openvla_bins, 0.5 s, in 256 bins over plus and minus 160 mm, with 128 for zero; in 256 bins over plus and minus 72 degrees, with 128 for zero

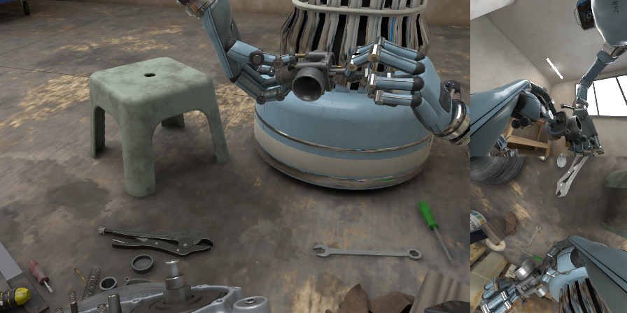R 85 -144 669, 98 8 -16, 5 76 65, 27, tips 16 71 126, 26 115 127, 7 115 127, -11 107 122, -28 110 106. L 186 -131 625, -90 -7 43, 36 43 83, 3, tips 16 -77 127, 25 -97 127, 7 -97 127, -9 -63 72, -20 -61 63. Camera 581, 0 -86 -52

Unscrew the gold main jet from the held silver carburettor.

128 128 128 128 128 128 28 128 128 128 128 128 128 128 128 128 128 128 128 128 128 128 128 129 127 199 134 93 0 128 127 128 128 129 128 127 130 127 128 128 125 128 128 125
